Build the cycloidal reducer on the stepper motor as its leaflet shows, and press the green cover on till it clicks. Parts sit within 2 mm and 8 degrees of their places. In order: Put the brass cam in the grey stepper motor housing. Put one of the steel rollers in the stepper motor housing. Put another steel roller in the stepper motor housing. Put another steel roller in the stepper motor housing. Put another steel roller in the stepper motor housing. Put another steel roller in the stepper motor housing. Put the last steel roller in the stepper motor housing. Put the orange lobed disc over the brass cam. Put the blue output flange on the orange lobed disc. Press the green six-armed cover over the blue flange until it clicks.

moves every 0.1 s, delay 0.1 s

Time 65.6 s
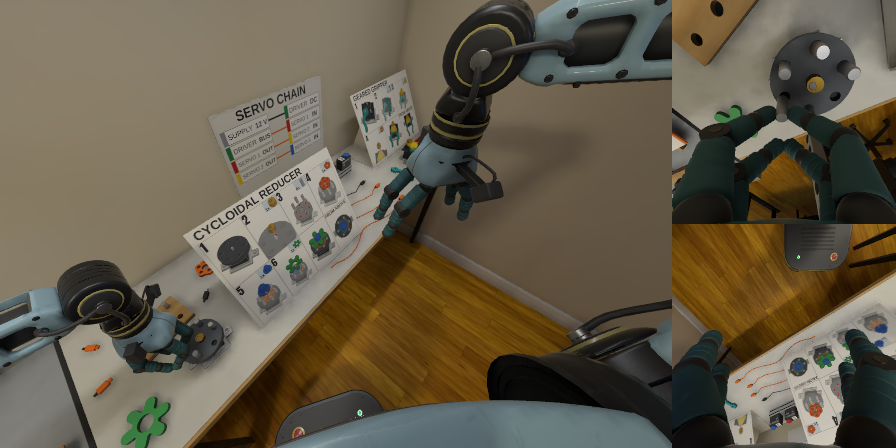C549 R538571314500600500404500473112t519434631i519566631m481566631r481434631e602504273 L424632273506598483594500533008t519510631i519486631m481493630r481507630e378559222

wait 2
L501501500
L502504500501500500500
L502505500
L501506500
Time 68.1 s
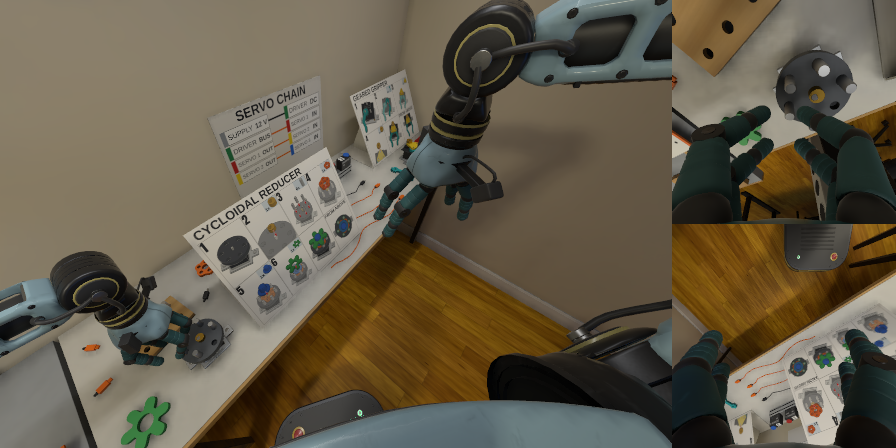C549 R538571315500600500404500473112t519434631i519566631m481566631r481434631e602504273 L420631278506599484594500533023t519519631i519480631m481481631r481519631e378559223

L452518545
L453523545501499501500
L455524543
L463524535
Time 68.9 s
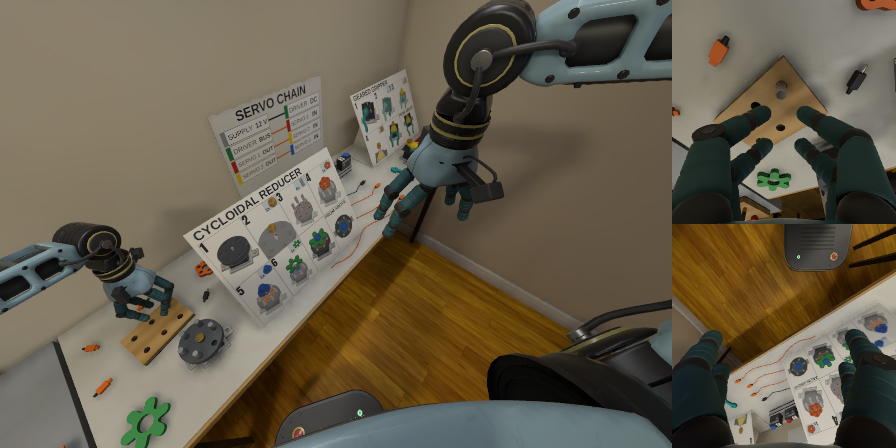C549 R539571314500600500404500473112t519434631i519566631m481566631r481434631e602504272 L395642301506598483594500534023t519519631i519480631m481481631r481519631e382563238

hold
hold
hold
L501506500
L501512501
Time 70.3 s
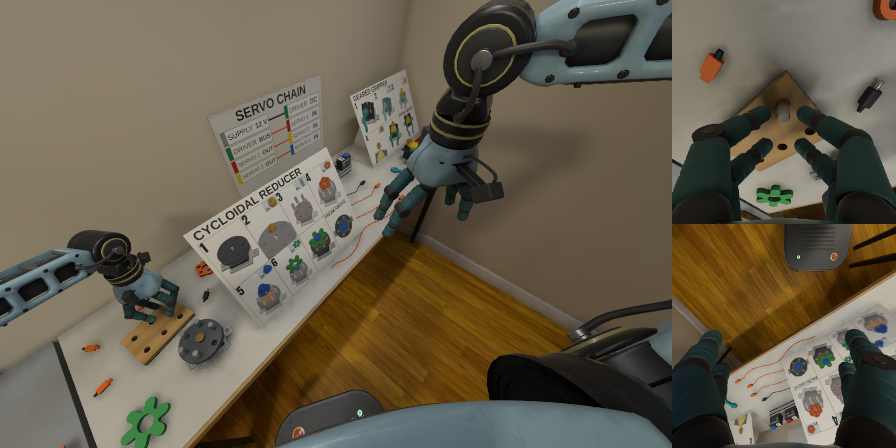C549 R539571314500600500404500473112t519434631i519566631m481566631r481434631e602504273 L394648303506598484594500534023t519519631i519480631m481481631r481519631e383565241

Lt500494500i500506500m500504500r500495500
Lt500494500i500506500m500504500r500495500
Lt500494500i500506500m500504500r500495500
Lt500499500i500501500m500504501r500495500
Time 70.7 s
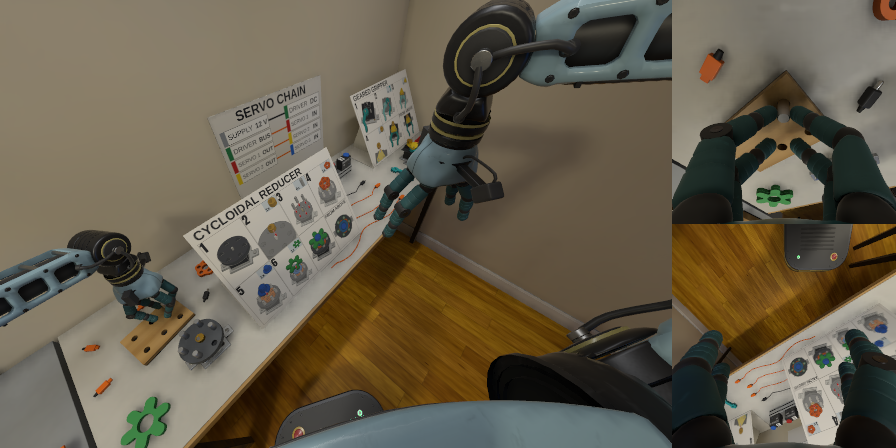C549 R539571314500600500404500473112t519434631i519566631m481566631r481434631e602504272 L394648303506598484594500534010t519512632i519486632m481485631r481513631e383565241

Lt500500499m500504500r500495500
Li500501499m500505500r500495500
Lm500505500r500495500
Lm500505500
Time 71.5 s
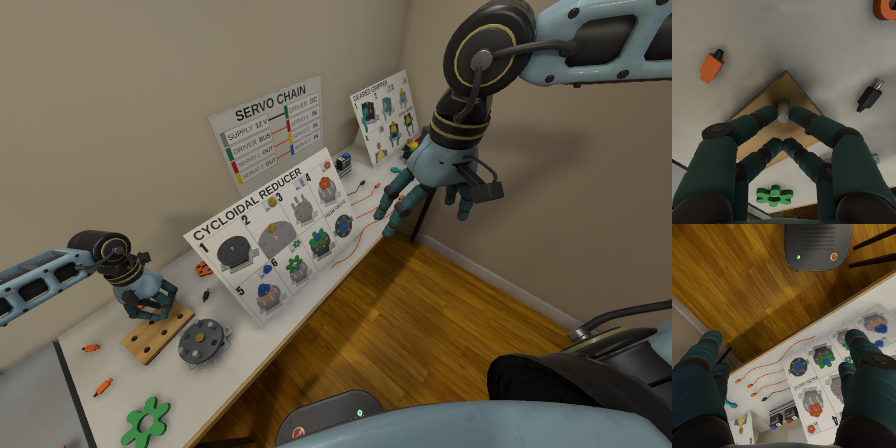C549 R539571314500600500404500473112t519434631i519566631m481566631r481434631e602504272 L394648302506598484594500534009t519512631i519487632m481492631r481505631e383565241

L502477498i500506498
L513468492
L525464485
L539463476
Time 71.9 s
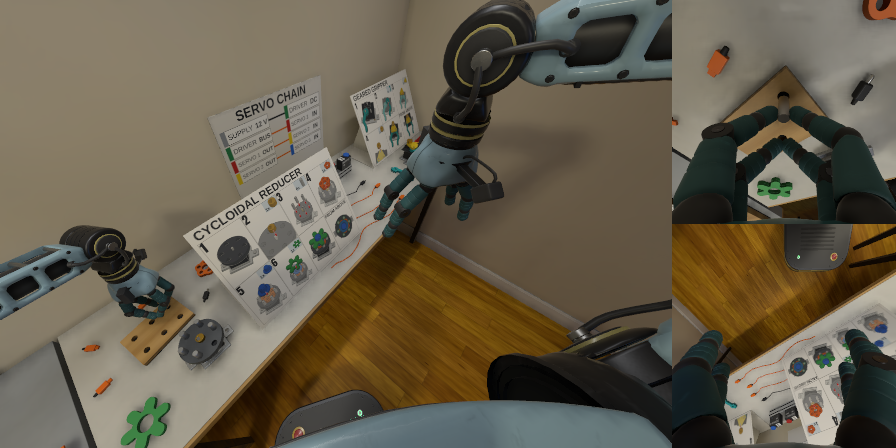C549 R539571314500600500404500473112t519434631i519566631m481566631r481434631e602504272 L395643302506599484594500534008t519512631i519487631m481492631r481505631e383563239

L548463470
L555466465
L558470463
L561477462e498493494
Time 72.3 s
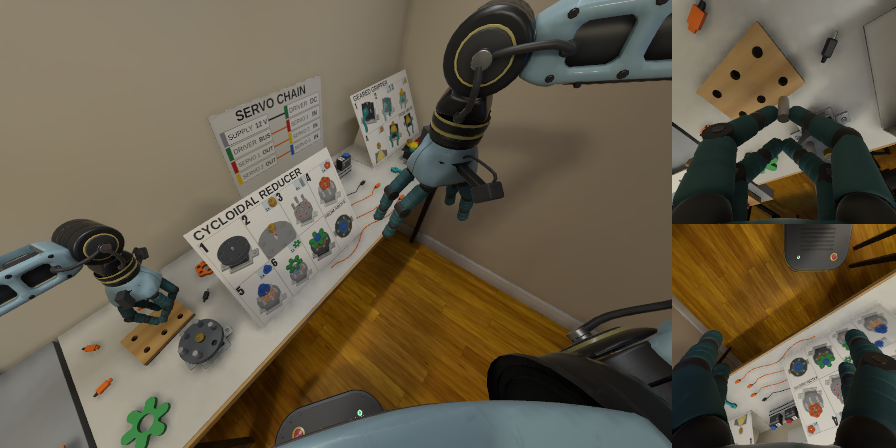C549 R539571314500600500404500473112t519434631i519566631m481566631r481434631e602504273 L408632295505599485594500534008t519511631i519487631m481492631r481505631e380560233

L563485463e499495500
L561495466
L556504471
L542514479
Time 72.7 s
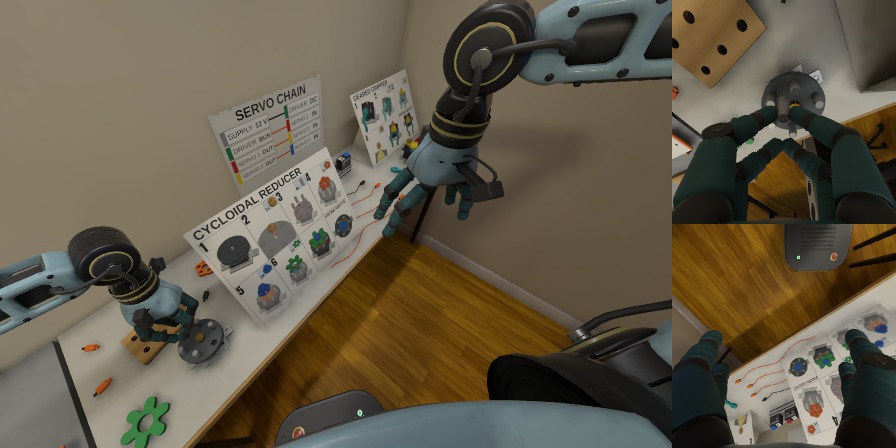C549 R538571314500600500404500473112t519434631i519566631m481566631r481434631e602504273 L426626284505599485594501534008t519511631i519487631m481492631r481505631e380558231

L528521486
L515518492
hold
hold
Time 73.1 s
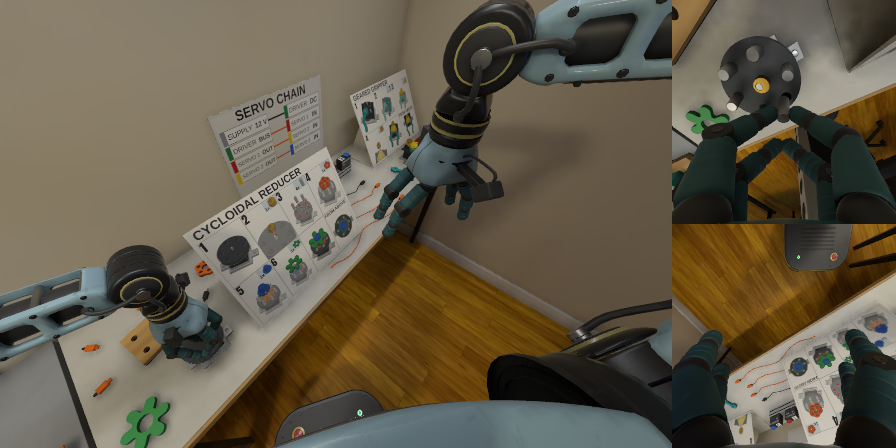C549 R538571314500600500404500473112t519434631i519566631m481566631r481434631e602504273 L437631279505599484594501534008t519511631i519487631m481492631r481505631e381561235

hold
hold
hold
L500502499
L500504499
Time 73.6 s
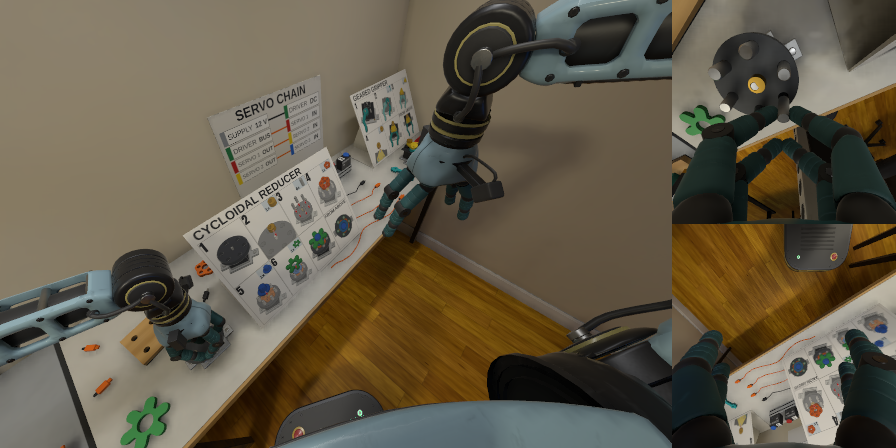C549 R538571314500600500404500473112t519434631i519566631m481566631r481434631e602504273 L438632278506598484594500534008t519511631i519487631m481492631r481505631e381561236

L500506499
L500506499
L501507499
L501507499
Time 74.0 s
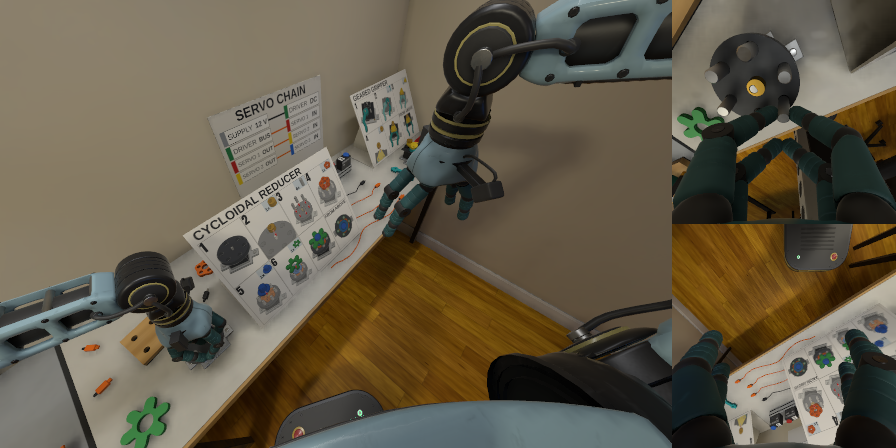C549 R538571314500600500404500473112t519434631i519566631m481566631r481434631e602504273 L438634278506598484594500534008t519511631i519487631m481492631r481505631e381562236

L501507499
L500506499
hold
hold
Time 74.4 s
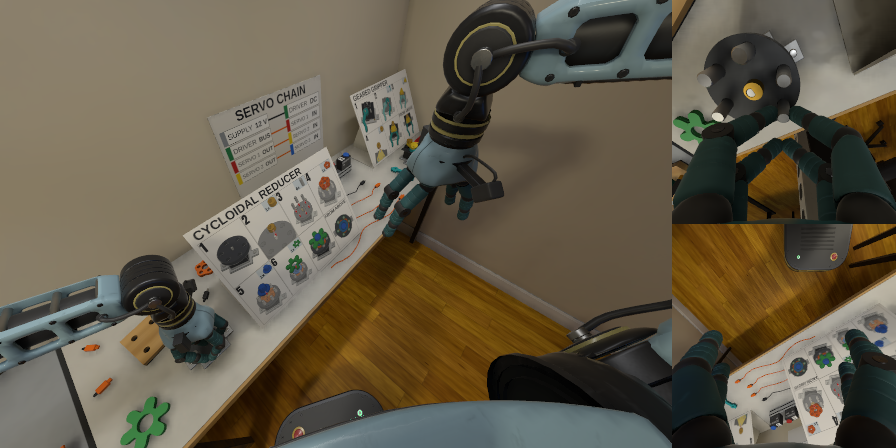C549 R538571314500600500404500473112t519434631i519566631m481566631r481434631e602504273 L438636278506598484594500534008t519511631i519487631m481492631r481505631e381563236

hold
hold
Lt500498499i500503499m500502499r500498499
L500499499t500499500i500499500m500499500r500499500
Lt500502500i500498500m500498500r500502500
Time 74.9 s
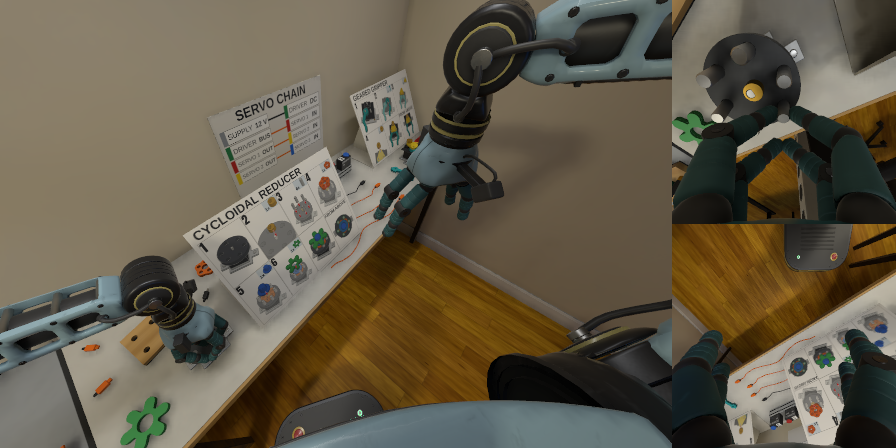C549 R538571314500600500404500473112t519434631i519566631m481566631r481434631e602504273 L438637278506598484594500534009t519512631i519487631m481492631r481505631e381563236

L500497499t500505500i500496500m500496500r500504500
L500489500t500511500i500490500m500489500r500515500
L498480501501501500500t500521500i500480500m500478500r500526500
L488479508501503500500t500525500i500474500m500471500r500532500
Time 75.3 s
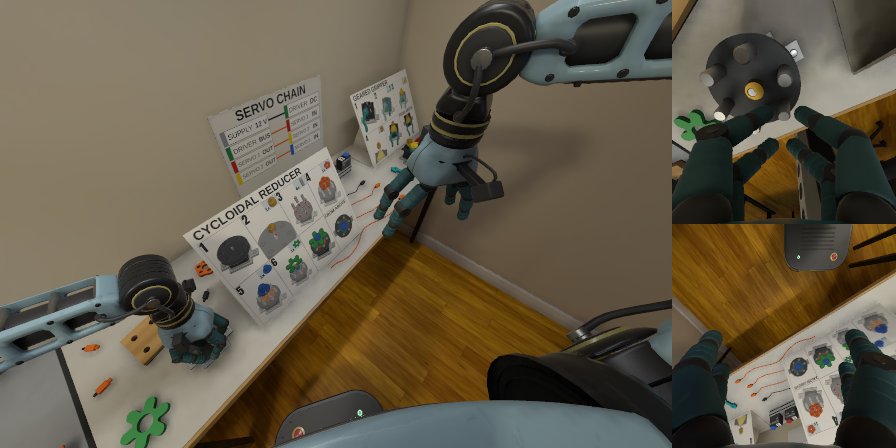C549 R538571314500600500404500473112t519434631i519566631m481566631r481434631e602504273 L438635278506598484594500534024t519520631i519480632m481484631r481514631e381562236

L477484516502505501500i500481500
L463492527503504501500i500490499
L455499537504502502500
L454504546505497502500
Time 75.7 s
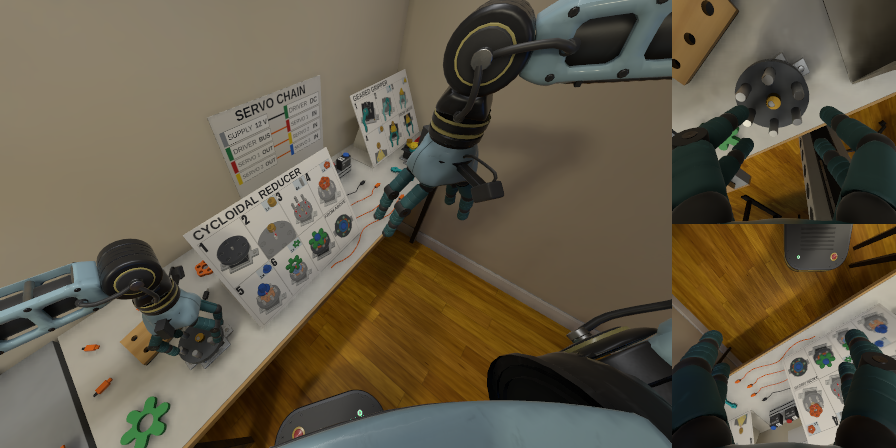C549 R538571314500600500404500473112t519434631i519566631m481566631r481434631e602504273 L430631284505599486595500530067t519542631i519459631m481460631r481541631e380560234

L458508553505493502500e505499517
L467511560506489502500
L475513565506486503500
L482515568507486503500
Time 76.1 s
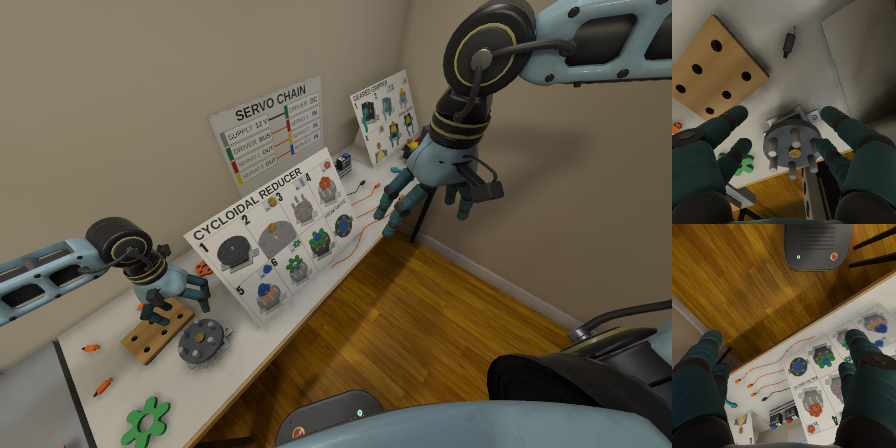C549 R539571314500600500404500473112t519434631i519566631m481566631r481434631e602504273 L418633301504599490593499537068t519542631i519458631m481458631r481542631e382560238

L486518568507487503500
L486520566506489503500
L485523562506490503500
L486524550505492503500
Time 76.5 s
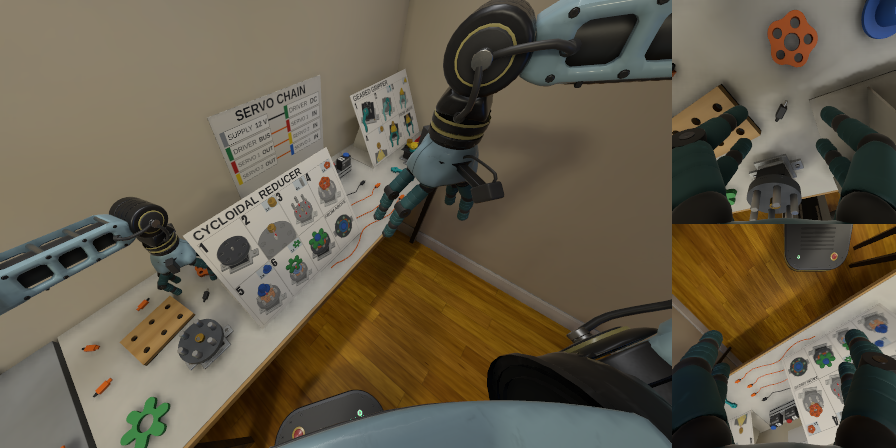C549 R539571314500600500404500473112t519434631i519566631m481566631r481434631e602504272 L413638319503600495588500548068t519542631i519458631m481458631r481542631e388563251

L489523537505494503500
L493516522
L497509511
hold
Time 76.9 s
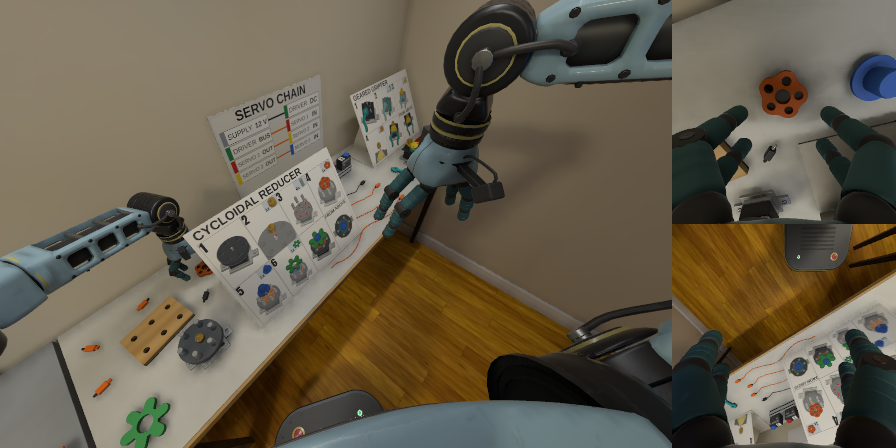C549 R539571314500600500404500473112t519434631i519566631m481566631r481434631e602504272 L408645333501600499584500555068t519542631i519458631m481458631r481542631e396567260

hold
hold
hold
L500508499
L500516499
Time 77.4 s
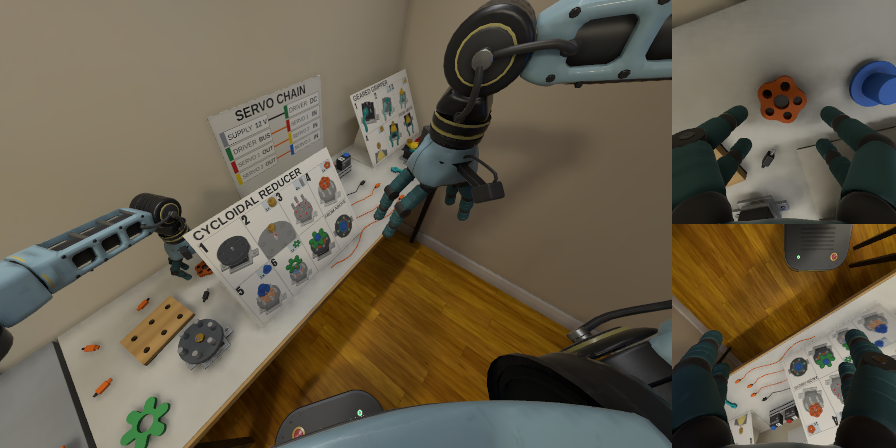C549 R539571314500600500404500473112t519434631i519566631m481566631r481434631e602504272 L408646334500600500584500555068t519542631i519458631m481458631r481542631e397568261

L500521499
L500521499
L500517499
L500513499
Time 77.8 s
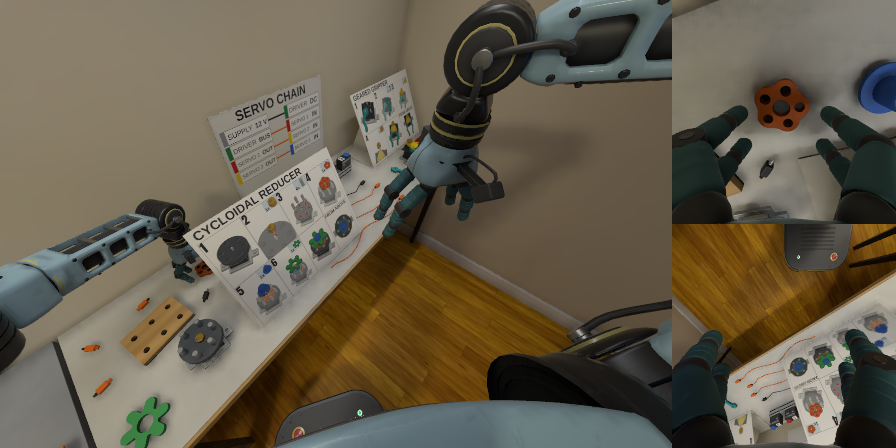C549 R539571314500600500404500473112t519434631i519566631m481566631r481434631e602504272 L408652334500600500583500555068t519542631i519458631m481458631r481542631e398570262

hold
hold
hold
hold
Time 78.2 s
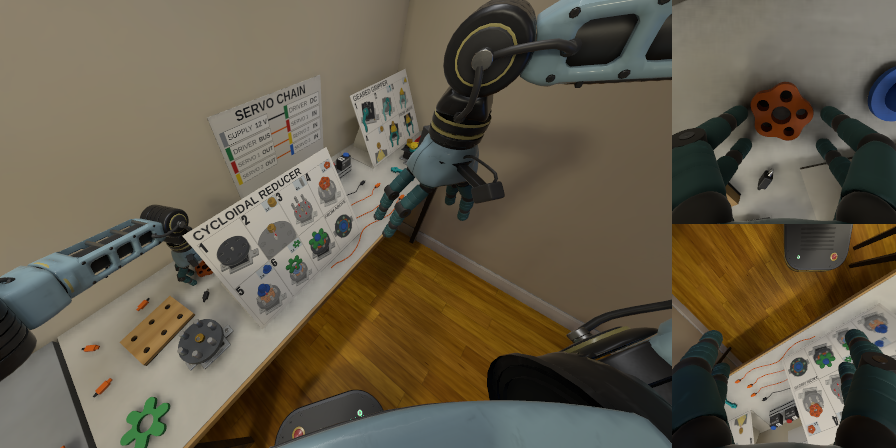C549 R539571314500600500404500473112t519434631i519566631m481566631r481434631e602504272 L408655334500600500583500555068t519542631i519458631m481458631r481542631e399572263

Lt500495500i500505500m500505500r500495500
hold
Lt500495500i500505500m500505500
Lt500495500i500505500m500505500r500495500
Lm500505500r500495500
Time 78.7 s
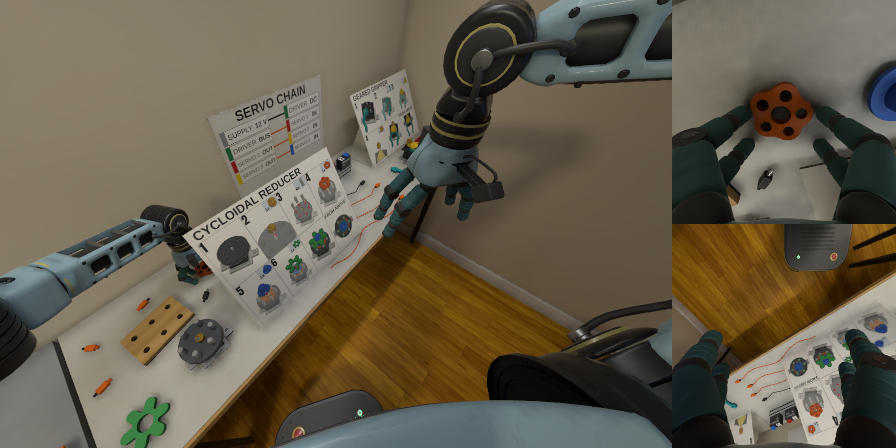C549 R538571314500600500404500473112t519434631i519566631m481566631r481434631e602504272 L408655334500600501583500555059t519537631i519462631m481462631r481539631e399572263

Lt500498500m500503500r500497500
Lt500495499i500509499m500508499r500492499
Lt500492499i500512499m500511499r500489499
L500495497
L501486494500498500500t500493499m500507499r500495499
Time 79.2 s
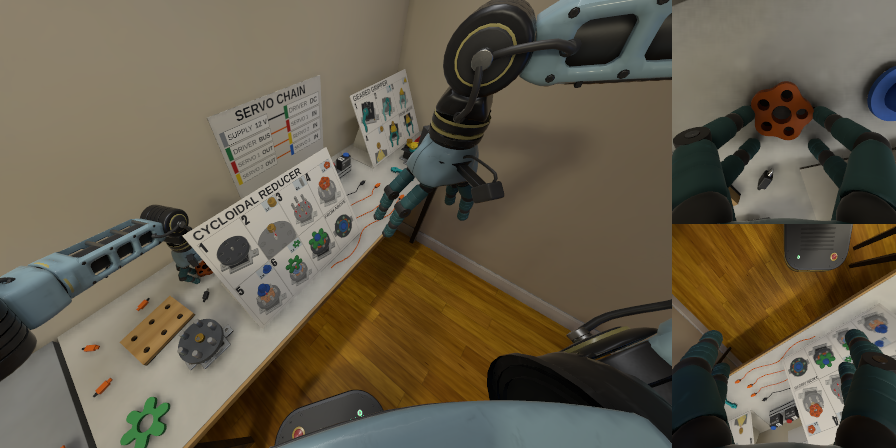C549 R538571314500600500404500473112t519434631i519566631m481566631r481434631e602504272 L408655334500600501583500555052t519534631i519465631m481468630r481533631e399572263

L502475484500494500500t500495500i500509499m500501500r500499500
L504466469500489500500i500507499m500498500r500502500
L508460455500483500500t500497500i500506500m500496501r500503501
L512458445499478500500i500505500m500496501r500504501e466475457
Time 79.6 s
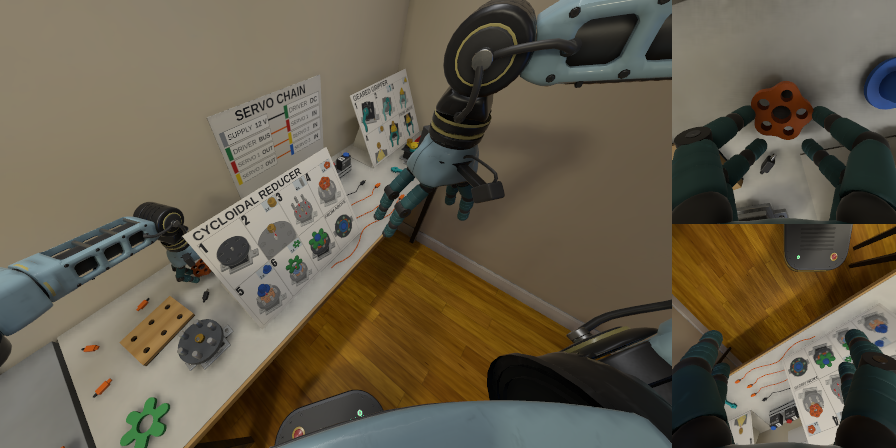C549 R539571314500600500404500473112t519434631i519566631m481566631r481434631e602504272 L409649330500600501581500559051t519533631i519466631m481474630r481527630e394569258

L516459440499473500500t500497500i500504500m500496501
L521464437499469499500r500503500
L525470435499467499500t500498500m500498500
L528477433499467499500i500504499
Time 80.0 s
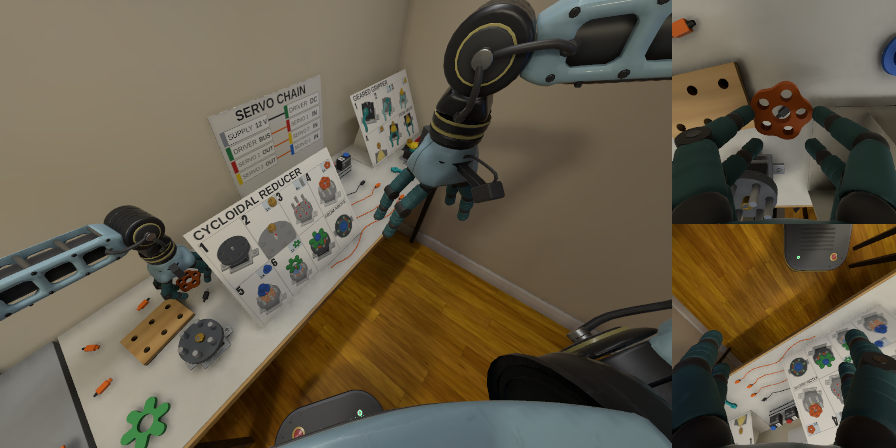C549 R539571314500600500404500473112t519434631i519566631m481566631r481434631e602504273 L412638316499600501566500575052t519533631i519465631m481470631r481530631e384562245

L532483434499468499500m500499500r500501500
L537488438498470499500m500499500
L539495448498475499500
L536502462498481499500i500503500r500501500
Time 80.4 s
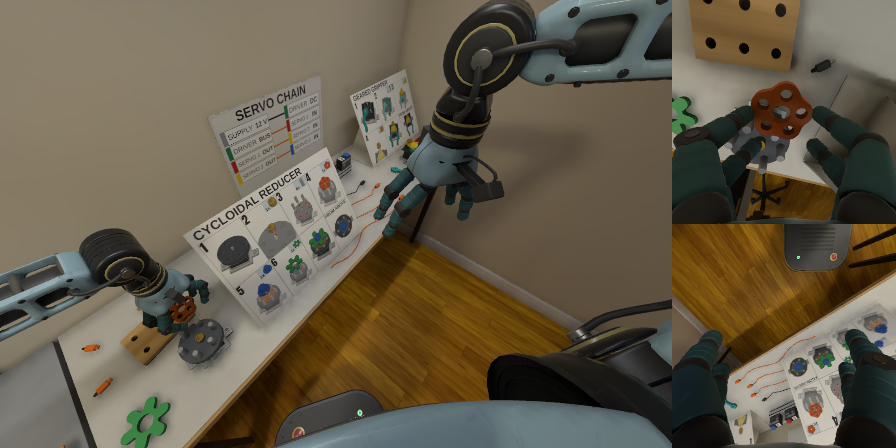C549 R539571314500600500404500473112t519434631i519566631m481566631r481434631e602504273 L422631294499600502533499594052t519534631i519465631m481469631r481532631e380560232

L527505476499488499500
hold
L508502494
L503501497499499500500
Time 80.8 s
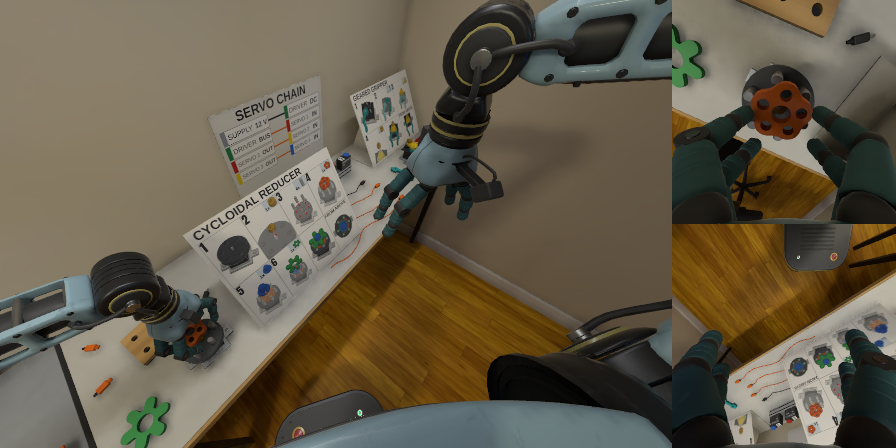C549 R538571314500600500404500473112t519434631i519566631m481566631r481434631e602504273 L432631285500600501517499599053t519534631i519465631m481469631r481532631e380561231

hold
hold
hold
L502502500500499500500
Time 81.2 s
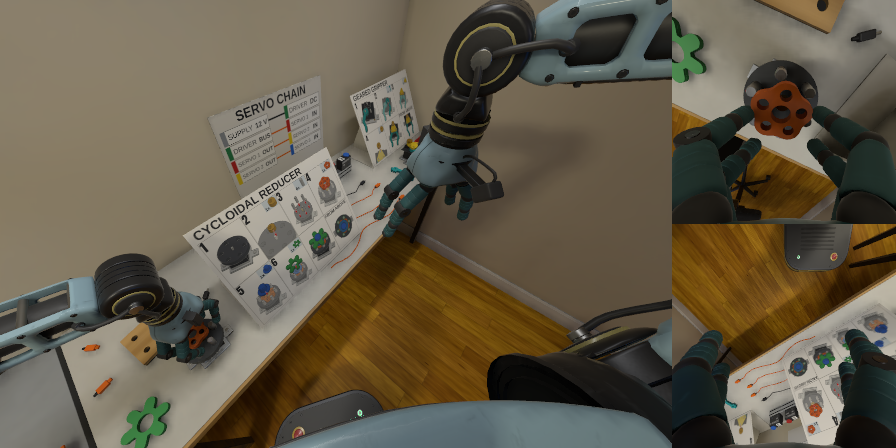C549 R538571314500600500404500473112t519434631i519566631m481566631r481434631e602504273 L432632284500600500516500599053t519534631i519465631m481469631r481532631e380561231

L502505500500498500500
L502506500
L501506500
L501505499500499500500
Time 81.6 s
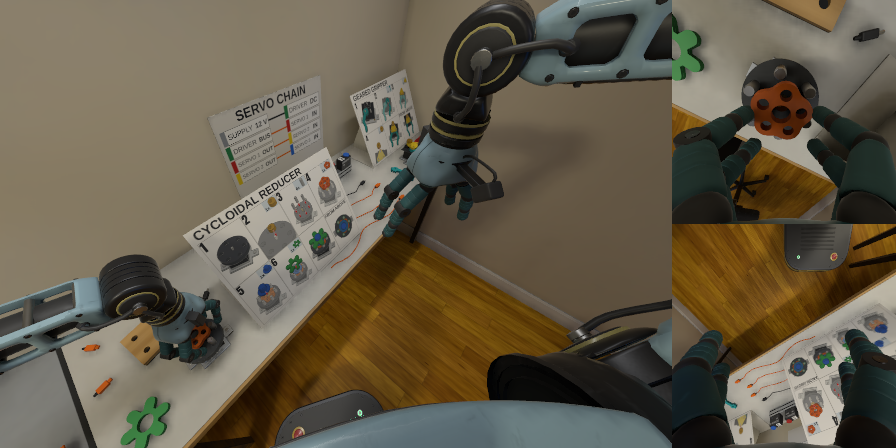C549 R538571314500600500404500473112t519434631i519566631m481566631r481434631e602504273 L433633284500600500514500599053t519534631i519465631m481469631r481532631e380562232

L501505499
hold
hold
L500500499
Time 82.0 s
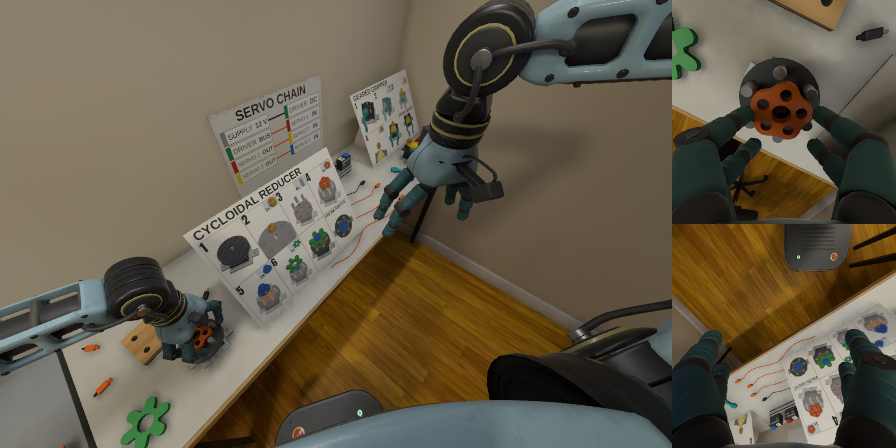C549 R538571314500600500404500473112t519434631i519566631m481566631r481434631e602504273 L433635284500600500514500599053t519534631i519465631m481469631r481532631e380562232

hold
hold
L500503499
L500507499
